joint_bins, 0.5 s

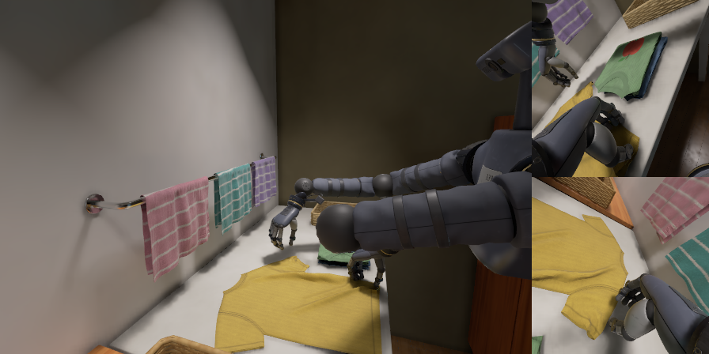R joints 62 34 -62 71 85 -61 -34, 640 -159 73, 0 0 -100, 50 86 0, 31, tips 14 24 124, 21 70 125, 4 70 125, -12 71 122, -28 72 109. L joints 76 1 -113 112 30 -76 97, 354 -127 16, 0 0 -100, -87 50 0, 42, tips 15 -18 124, 21 -72 125, 4 -76 125, -12 -73 121, -28 -75 110. Torso joints 665. Base. Camera 313 712 492, 41 -89 -18, -91 -41 -3

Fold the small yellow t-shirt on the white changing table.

128 128 128 128 128 128 128 84 128 128 128 128 128 128 128 128 128 128 128 128 128 128 128 128 128 128 128 128 128 128 28 129 110 125 128 136 126 128 133 127 128 131 128 128 131 128 128 128 128 128
